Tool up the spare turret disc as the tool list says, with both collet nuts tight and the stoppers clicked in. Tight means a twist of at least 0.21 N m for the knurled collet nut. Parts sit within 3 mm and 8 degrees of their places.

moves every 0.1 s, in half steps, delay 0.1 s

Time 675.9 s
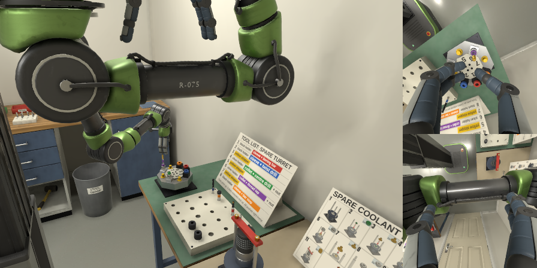C523 R486508375500600500590500544126t500425646i512574647m488574647e531532396 L455659567497600496516504599016t500517645i512484646m488484646e410614477

L594472404500510500500
L598482400501510499500
L599490399501510499500
L599496399500510497500
L598500400500512497500
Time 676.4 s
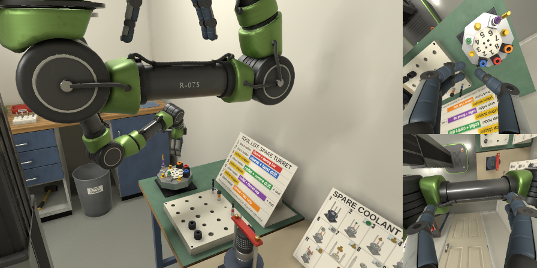C523 R486508375500600500590500544126t500425646i512574647m488574647e531532396 L475655547497600498523503597016t500517645i512483646m488484646e413615470

L598504400500512497500
L598506400500512497500
L599508399500510497500
L599512399500510497500
L598514400500510500500
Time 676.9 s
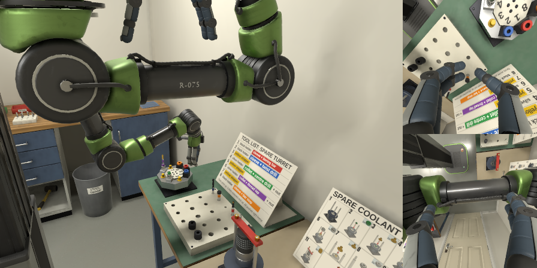C523 R486508375500600500590500544126t500425646i512574647m488574647e531532396 L496657526498600498531502595016t500517645i512483646m488484646e417615466

L600518401500512500500
L598520400500512497500
L597522402500510497500
L597526402500510497500
L597528404500510497500
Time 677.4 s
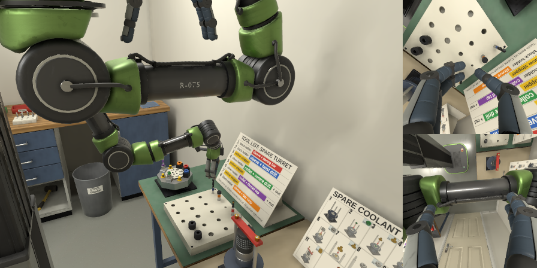C523 R486508375500600500590500544126t500425646i512574647m488574647e531532396 L516662505498600499538502592016t500517645i512483646m488484646e428612464

L595534403500512497500
L593540406500510497500
L588550407500510497500
L583564416500510497500
L570580426
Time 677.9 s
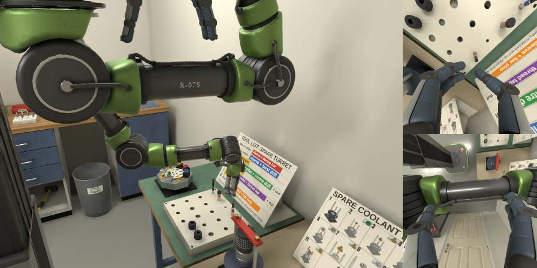C523 R486508374500600500590500544126t500425646i512574647m488574647e531532396 L536671486499600499545501589016t500517645i512483646m488484646e442606460

L547594451500506497500
L522600474
L504588493
L497568500
L496544502
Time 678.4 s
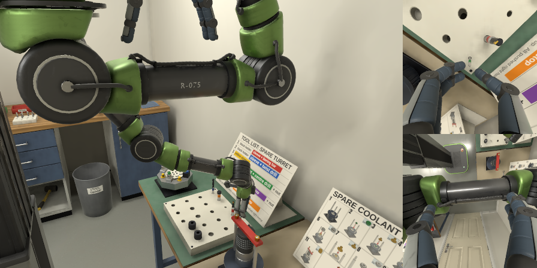C523 R486508374500600500590500544126t500425646i512574647m488574647e531532396 L542690479500600499547501588016t500517645i512483646m488484646e455598458

L496526502
L496512499500500500500
hold
hold
hold
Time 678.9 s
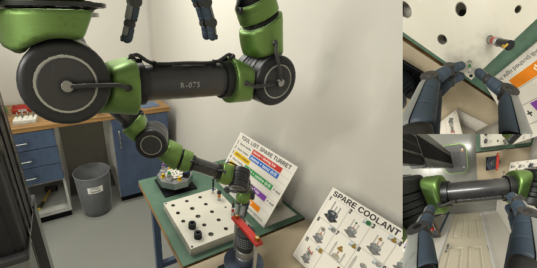C523 R486508374500600500590500544126t500425646i512574647m488574647e531532396 L542694479500600499548500588016t500517645i512483646m488484646e458596459

hold
hold
L494498503
hold
L494496503
L496496502
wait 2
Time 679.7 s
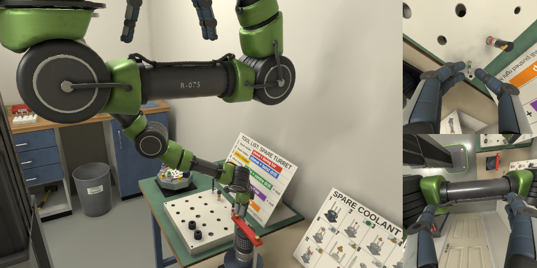C523 R486508374500600500590500544126t500425646i512574647m488574647e531532396 L542694480500600499547501588016t500517645i512483646m488484646e457596459

L497500500t500496500i500504500m500504500
hold
L496502499t500495500i500504500m500504500
Lt500495500i500505500m500505500
Lt500495500
Lt500495500i500505500m500505500
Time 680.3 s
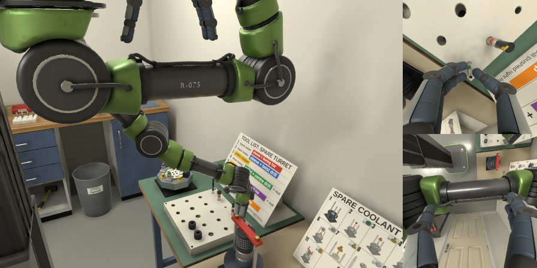C523 R486508374500600500590500544126t500425646i512574647m488574647e531532396 L542694479500600499548501588006t500511645i512488646m488489646e458596459

Lt500495500i500505500m500505500
Lt500496500i500505500m500505500
Lt500499499i500501499m500500499
L497496500t500497498i500503498m500501499
L497486500
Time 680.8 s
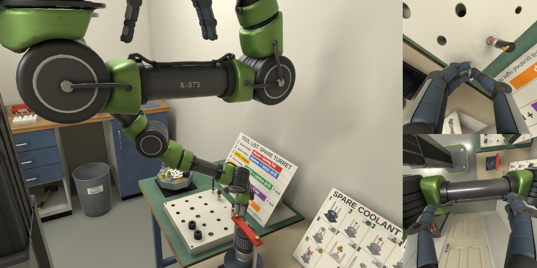C523 R486508374500600500590500544126t500425646i512574647m488574647e531532396 L542694479500600499548501588000t500508646i512491647m488494646e458596459

L499470501t500495498i500505498m500502499
L496442502t500496499
L490416507
L471402522500498500500m500501500
L447402541500496500500
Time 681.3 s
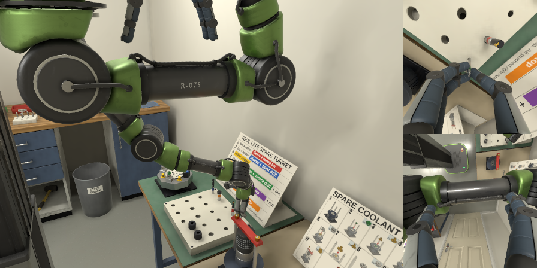C523 R486508374500600500590500544126t500425646i512574647m488574647e531532396 L541685480500600500547500588000t500506645i512491647m488495645e449602459

L424416560499494501500
L410430574499492501500
L403444582499490501500
L399452586499490501500
L396460586499490501500
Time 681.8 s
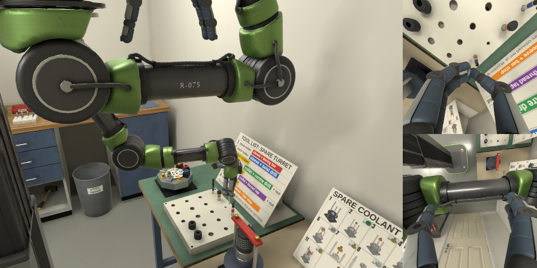C523 R486508374500600500590500544126t500425646i512574647m488574647e531532396 L526669493500600499543501590000t500506645i512491647m488495645e431611462

L396464586499492501500
L396470586500492503500
L396472586500492503500
L395476587500490503500
L395478587499490501500
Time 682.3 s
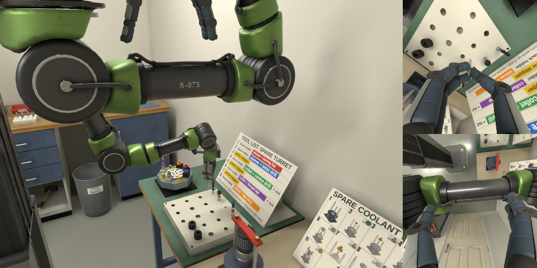C523 R486508375500600500590500544126t500425646i512574647m488574647e531532396 L505662512500600498537502593000t500506645i512491647m488495645e418615464

L395482587499490501500
L393486589499490501500
L393488589499490501500
L393492589499490501500
L393496589500490503500
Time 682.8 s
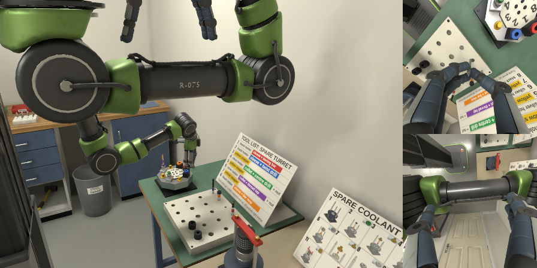C523 R486508375500600500590500544126t500425646i512574647m488574647e531532396 L481659532499600496530504595000t500506645i512491647m488495645e410617464

L395502587500490503500
L400510582500492503500
L411520573499492501500
L433530552
L460534531
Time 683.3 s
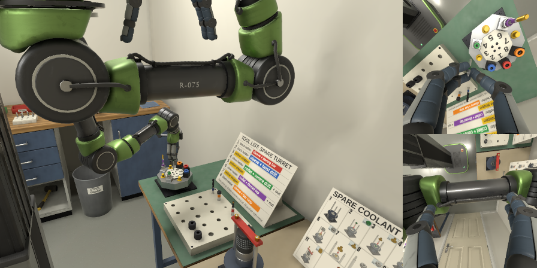C523 R486508375500600500590500544126t500425646i512574647m488574647e531532396 L463661548498600495524506597000t500506645i512491647m488495645e407617467

L480530512
L493522502
hold
hold
hold
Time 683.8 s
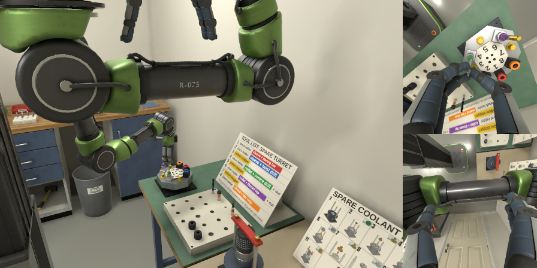C523 R486508375500600500590500544126t500425646i512574647m488574647e531532396 L460666551498600495523506597000t500506645i512491647m488495645e406617467

hold
hold
hold
L500498497
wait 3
L500502497501498501500
L501504496502498504500
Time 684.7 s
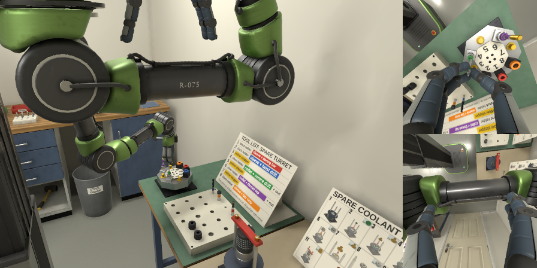C523 R486508375500600500590500544126t500425646i512574647m488574647e531532396 L460666551498600495523505597000t500506645i512491647m488495645e406617467

L501510496
L501514496
L500526497
L499536499
L499540499
